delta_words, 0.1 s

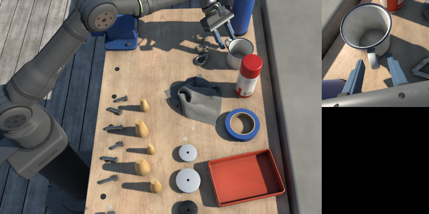R 176 987 781, 42 73 -54, -79 0 -61, 44. Camera 1037, -6 88 46, 100 7 0

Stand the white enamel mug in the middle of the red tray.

R right 0 close 40
